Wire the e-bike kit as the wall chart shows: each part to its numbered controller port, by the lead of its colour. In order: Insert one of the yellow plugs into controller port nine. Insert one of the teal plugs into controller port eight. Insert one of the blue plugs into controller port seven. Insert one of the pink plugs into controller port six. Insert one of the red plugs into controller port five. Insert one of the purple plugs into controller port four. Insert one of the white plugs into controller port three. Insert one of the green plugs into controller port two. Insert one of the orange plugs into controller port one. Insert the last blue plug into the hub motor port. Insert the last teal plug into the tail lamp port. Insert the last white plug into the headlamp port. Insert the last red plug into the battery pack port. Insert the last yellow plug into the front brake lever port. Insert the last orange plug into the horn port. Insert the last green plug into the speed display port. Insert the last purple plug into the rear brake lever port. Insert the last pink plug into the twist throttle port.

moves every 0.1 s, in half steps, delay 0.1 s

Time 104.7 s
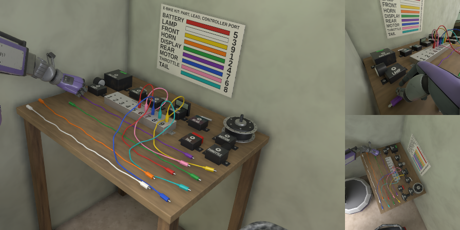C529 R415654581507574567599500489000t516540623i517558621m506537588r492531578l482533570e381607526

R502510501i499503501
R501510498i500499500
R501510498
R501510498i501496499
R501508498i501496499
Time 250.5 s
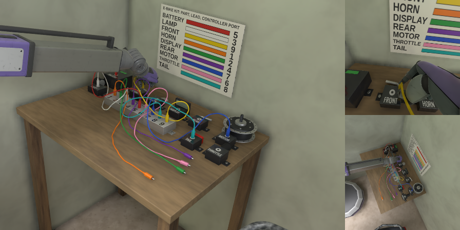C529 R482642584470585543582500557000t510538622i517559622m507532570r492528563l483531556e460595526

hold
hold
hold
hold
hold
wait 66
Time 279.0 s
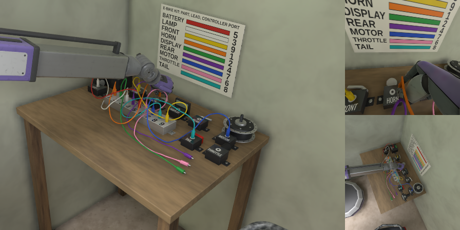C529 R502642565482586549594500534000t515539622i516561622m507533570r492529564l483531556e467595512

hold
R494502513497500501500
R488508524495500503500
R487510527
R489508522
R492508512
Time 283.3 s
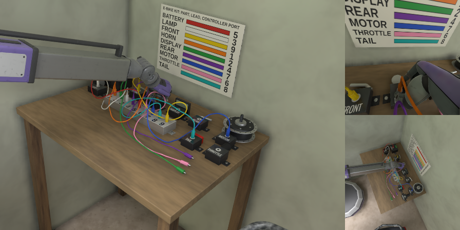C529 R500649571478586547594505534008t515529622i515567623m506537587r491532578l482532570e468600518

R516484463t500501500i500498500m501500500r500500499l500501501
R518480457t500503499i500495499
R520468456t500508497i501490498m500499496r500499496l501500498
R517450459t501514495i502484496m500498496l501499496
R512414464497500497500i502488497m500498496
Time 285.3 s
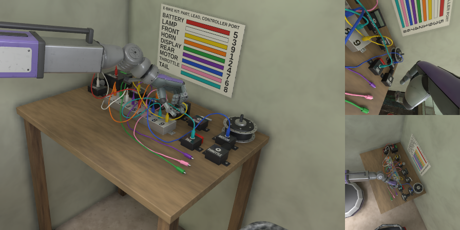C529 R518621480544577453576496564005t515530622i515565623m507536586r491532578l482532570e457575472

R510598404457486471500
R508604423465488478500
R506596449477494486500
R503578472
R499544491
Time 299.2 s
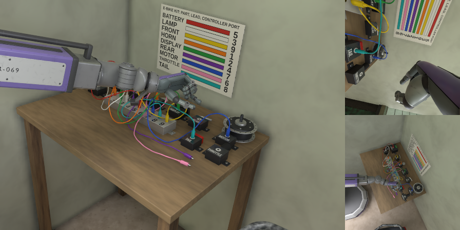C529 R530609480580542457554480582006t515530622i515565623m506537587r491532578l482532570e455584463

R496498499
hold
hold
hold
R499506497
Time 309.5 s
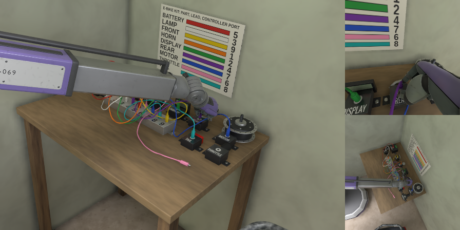C529 R543646534479584549594504533000t512538622i517558622m507532569r492529564l483531556e508599485

R500496500
R497494501
R498492499494500504500
R500492500489500509500t506524489i503479492
R502496501489500509500t506516494i502487496
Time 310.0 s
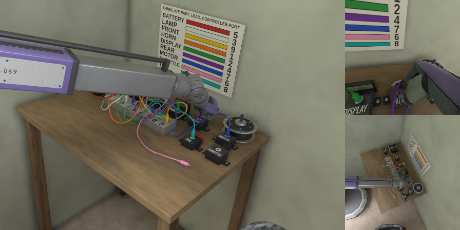C529 R543645534477585547594507533000t511538622i517559622m507532569r492529564l483531556e508597485

R500500500492500506500
R499504497
R499506497
R499506497
R500506500t506520492i502483494
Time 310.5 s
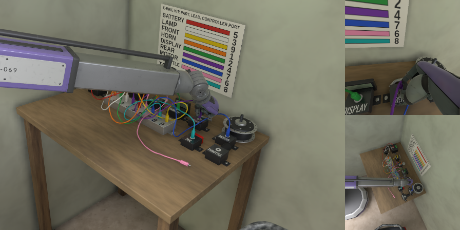C529 R543646534474586543594512533000t512538622i517559622m507532569r492529564l483531556e510595488

R500506500t505523490i502480493
Rt505525488i503477491
Rt506528486i505475490
Rt506530484i505472488
R498504499t507532483i506471487
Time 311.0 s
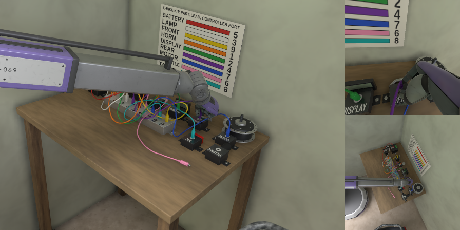C529 R543647534474586543594512533000t513538622i516559622m507532569r492529564l483531556e510596488

R498506499
R498508499
R499512502
R499514502
hold
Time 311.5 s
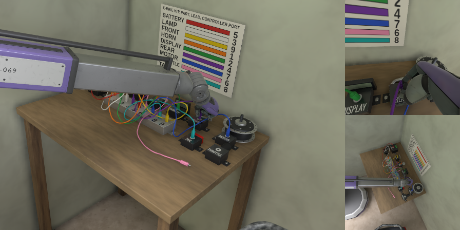C529 R543647534474586543594512533000t513538622i516559622m507532569r492529564l483531556e510597488

R498514499
R498516499
hold
R499512502
hold
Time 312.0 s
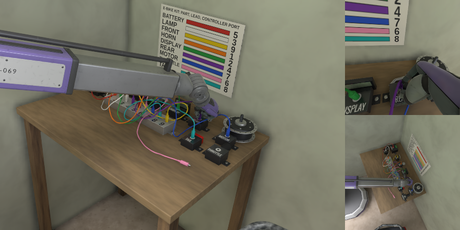C529 R543649534474586543594512533000t513538622i516559622m507532569r492529564l483531556e510598488

hold
R500498500t506528485i505474489m500500502r499500500l500500502
Rt504514493i502487496m500502505r499501505l500500505
Rt503497498i500502500m500503514r500501506l500500511
Rt502492500i499508501m500502509r500502511l500501509
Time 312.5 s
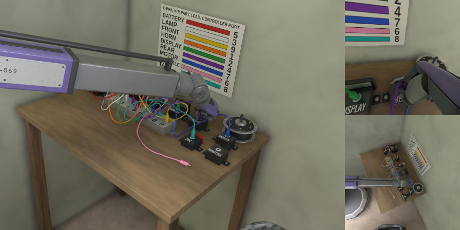C529 R543648534474587543594512533000t513537622i516559622m507533573r492529567l483531559e510597488

Rt503491500i499509501m500503509l500501506
Ri499507501m500502506r499502506
Rt500497500i499502500l500501505
R502494492t500501500
R510490482t499504500i500499500
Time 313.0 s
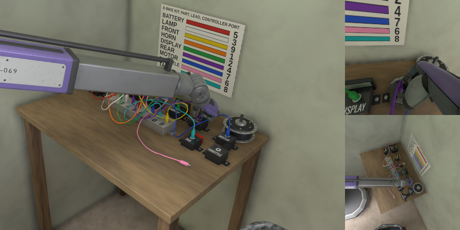C529 R543649534474587543594512533009t515528622i515567623m507536586r491532578l482532569e510597488

R518484470t501513497i502491499m500499498r500499497l500500499
R523482461t500501500i500501500m500500501r500499499l500500501
R524474457t500499500i500501500
R521460461t500506498i500494499m500500499r500499498l501500500
R513436466497496497500t499497501i499503501m499500500r500500499l500501501
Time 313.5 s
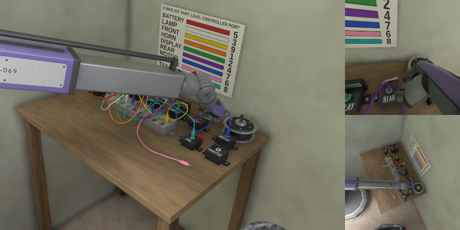C529 R548644526474586543594512533003t515533621i516566622m507536587r491531578l482532570e514594482

R500412473489492490500i500501500
R488404473480488479500m500500501
R477414465469482471500t500497501
R471434453463478465500
R466454443459478464500
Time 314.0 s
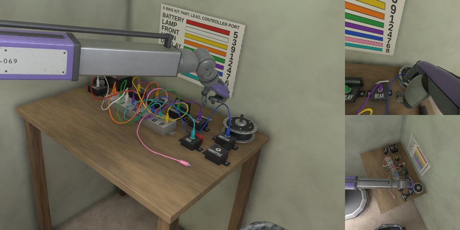C529 R547624517485595526591504541005t515530622i516565622m506536587r491531578l482532570e510576478

R462468435459478464500
R461482431459478464500
R460496428459478464500
R458508428459478464500
R458518428459476464500
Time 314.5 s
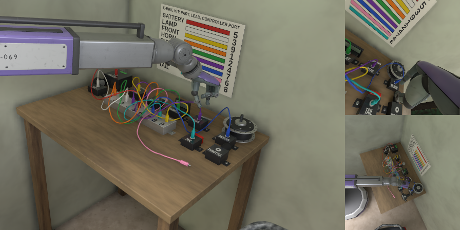C529 R539619500515598491581493558006t515530622i516565622m506536587r491531578l482532570e491569473

R460526428459476464500
R463532431460478462500
R463540433460480462500
R464548436459478464500
R466556441461478464500
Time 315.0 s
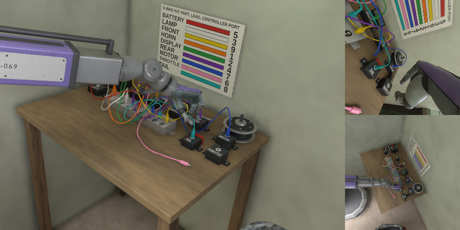C529 R531627481550580466565492576006t515530622i516565622m506536587r491531578l482532570e471580464

R472562449462480467500
R476566457464482467500
R481566467469484473500
R486564479482488484500
R494554487
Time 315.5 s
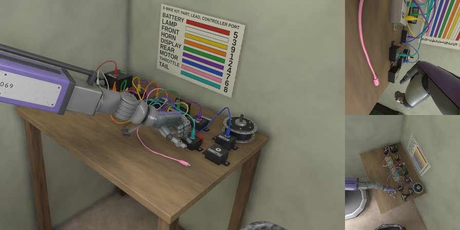C529 R526642470574551457550501587006t515530622i516565622m506536587r491531578l482532570e457601456

R498532493498500499500
hold
hold
hold
R501522498500498500500
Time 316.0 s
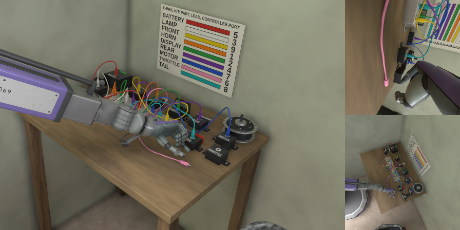C529 R525648469575550457549501587006t515530622i516565622m506536587r491531578l482532570e456608455

R501544498500496500500
R501550498500496500500
R498540499
R498528499
R500516500
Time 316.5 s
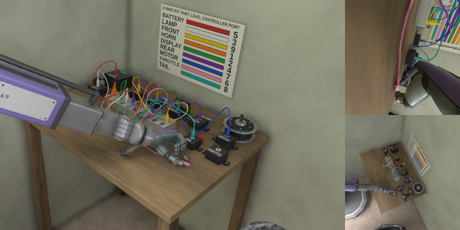C529 R525657469576550458548501588006t515530622i516565622m506536587r491531578l482532570e457615454

R501508498
hold
Rt501503499i500503500
Rt502512496i501493499m500499498r500499497l501500499
Rt503521492i503483496m500498496r501499496l501499496
Rt504524489i504477493m500498496l502499496
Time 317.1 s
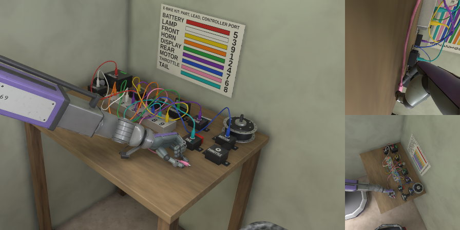C529 R525659469576550458548501588002t515533621i516565622m506536586r491531578l482532570e457617454

Rt502516493i503483494m500498496r500499496l502499496
Ri503481494m500498496r500499496l501500496
Ri502481494m500498496r500499496l501499496
Rt502515494m500499496r500499496l501499496
Ri503480494m500499496r500499496l501500496
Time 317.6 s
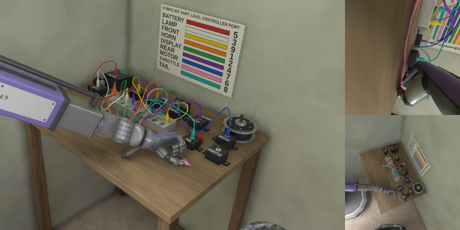C529 R525658469576550458548501588000t516540619i517562622m506533580r492530572l483531563e457617454

Rt501510497i502488497m500499496r500499496l500500497
R501498498t502515494i503483495m501499496r500499496
R500484500t503521490i503476491m501499496r500500496l500500498
R501462498501500503500t503523488i504474490m500500496r500500496
R505444497511506510500t503517492i500480493m500500497
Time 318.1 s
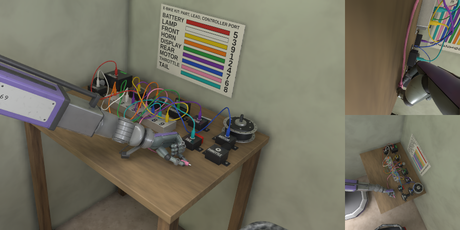C529 R526658469576550458548501588000t515540620i519562622m507532575r492528567l483530558e457616454

R509434499522510517500t505508498i495490497m500500497r500500497
R511432499528512524500t507508497i498490497m500500497
R513432500530514524500
R516434501532516525500i500490497m500501499
R522432503535516528500
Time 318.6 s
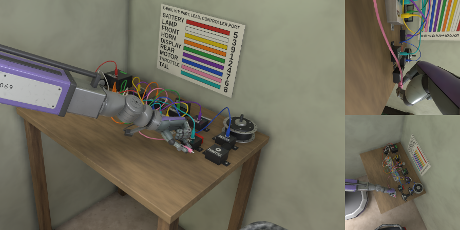C529 R527643469564567463555494583000t517539621i516562622m507532570r492528565l483531556e461599452

R528424503541518534500
R539420504547520538500t500510497
R546420506548520539500
R554428507547520538500
R565440508547520538500
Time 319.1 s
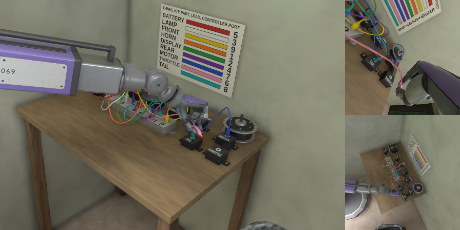C529 R534625471535592483571486569000t517539621i516562622m507533570r492528565l483531556e477577448

R574462511547522538500t500510496
R579494511548522539500t500513494i502486497
R573526509548522539500t501516492i503483495
R560556504548522539500t501519491i503480494
R541574503545522536500t502521490i504476492
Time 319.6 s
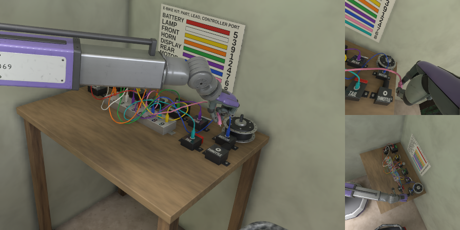C529 R551620475501598520587489549000t516540621i516562622m507533570r492528565l483531556e504571442

R526582498541520534500t503524487i505474490
R514576496532516525500t503525486i505473489
R505564497518508514500t503529485i504470487
R501544498
R499522497t503523490i504477492
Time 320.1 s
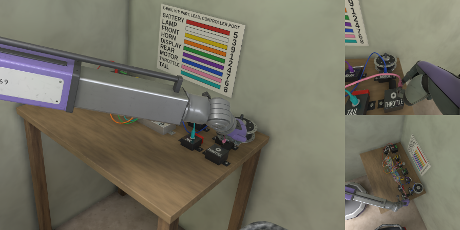C529 R557638477482585549594500534000t515540621i516561622m507533570r492528565l483531556e517591435

Rt502514495i502485496r500500498
Rt502513495i501486496
hold
Rt503515494i501487497
hold
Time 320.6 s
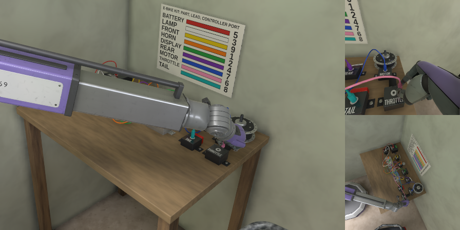C529 R557641476482585550594500534000t514539622i516561622m507533570r492528564l483531556e517594434

R497498501
hold
hold
hold
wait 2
R496504507501500503500
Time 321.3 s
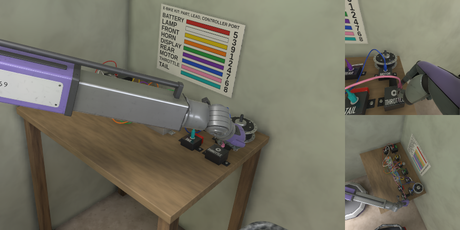C529 R557641477482585550594500534000t515538622i516561622m507533570r492528564l483531556e517594435

R491508516504500508500
R489510520
R491510516t503516493i502489497
R493510510
R497508503
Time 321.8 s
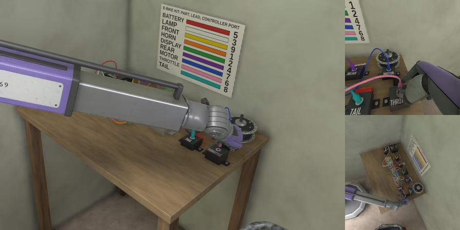C529 R555644480479584551594503534000t515539622i516562622m507533570r492528564l483531556e517596437

R498506499
R498506499
R498506499
R498506499
R500508500t501516493i502483495
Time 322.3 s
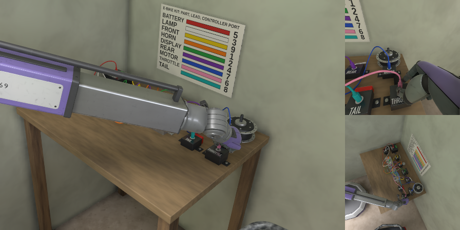C529 R555645480479584551594503534000t516540621i516563622m507533570r492528564l483531556e517598437

R500508500t502518492i503479494
Rt502521490i504476492
Rt502523489i505473491
Rt501526486i503471489
Rt501527485i503470488
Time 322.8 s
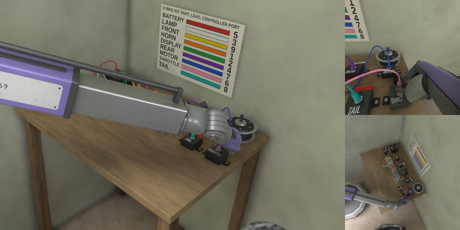C529 R555646480480583551594502534000t517540621i516562622m507533570r492528564l483531556e517599437

Ri505471489
hold
hold
R496506499504500499500
R493512496509500497500
R494514494509500497500
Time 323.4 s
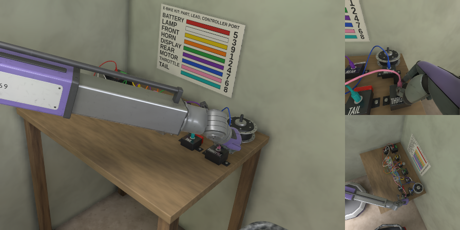C529 R555646480480583552594502534000t517541621i516562622m507533570r492528564l483531556e517599437

hold
R496512499502500501500
R496514501
R496516501
hold
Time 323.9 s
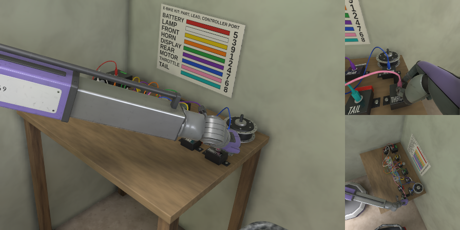C529 R555647480482581556594498533000t517541621i516562622m507533570r492528564l483531556e516602435

hold
hold
hold
R502498501t500515494i502485496r500500499
R503496503t500501500i501500500r500500501l500500501
R503498503t500500499i500501500r499500500l500500499
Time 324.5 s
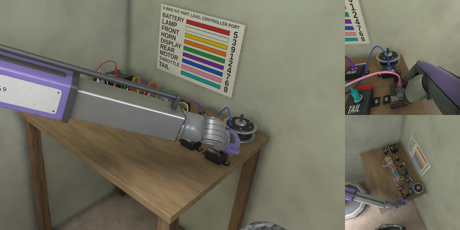C529 R555648480481581556594499533000t516540621i516562622m507533570r492528564l483531556e516602435

Rt501500499r500500499l500500499
Ri499501500r500500499l501500500
Rt501501499l500500501
Rt500497500i499505501m500500501r500500501
Rt500492500m500502505r500500504l500499505
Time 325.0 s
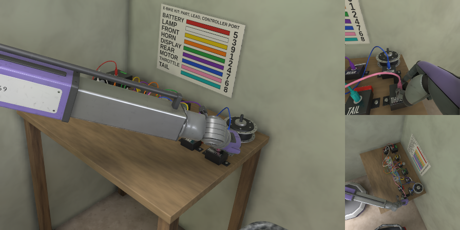C529 R555648480481581556594499534000t516537621i516564622m507533570r492528565l483531556e516602435

Rt499491500m500501510r499502508l500500507
Rt499494500i500499500m499502512r499501506l500500508
Ri500499500m499501507r499501504l499502509
Rt500500501m499502507r500501503
Rr500501503
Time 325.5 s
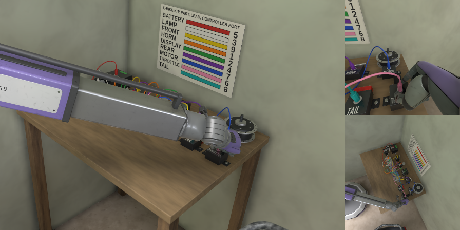C529 R556648480481581556594499534007t515528621i515567623m506535582r491530573l482531566e516602435

Rt500501500r500501503
R499496497r500501503l500501502
R502492488l500501502
R505484477
R510466470
R508444467501500498500
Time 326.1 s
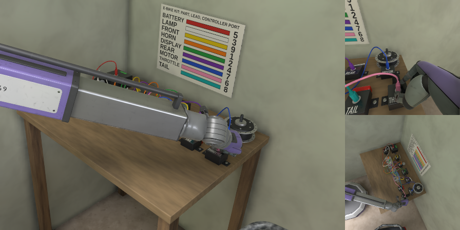C529 R556646478481581556594499533007t516529622i515567623m506536586r492531578l482532570e517601433

R498410468500502494500l501500501
R481386469501504492500
R462380461502508488500
R451386449502510486500
R440398437503510484500
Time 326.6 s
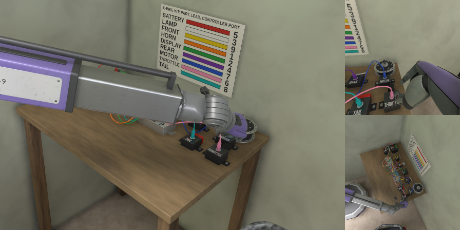C529 R554624470487581557595494531007t516529622i515567623m506536586r492531579l482532570e511583426

R436412431502508486500
R441432435501506490500
R452450447502504494500
R472474470501500496500
R489492488
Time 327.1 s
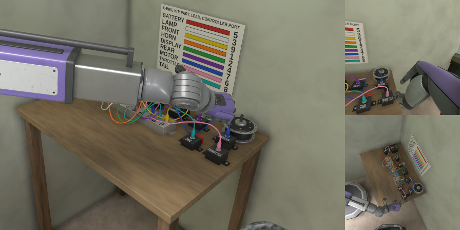C529 R541604454500581558596483524007t516529622i515567623m506536586r492531579l482532571e490568414

hold
hold
hold
hold
hold
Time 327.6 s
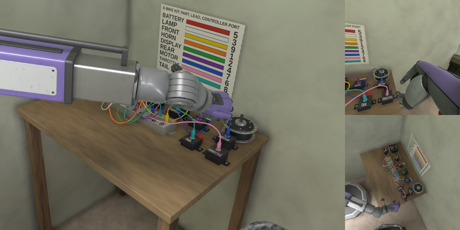C529 R540603453500581558595482524007t516529622i515567623m506536586r492531579l482532571e489567412

hold
hold
hold
hold
hold
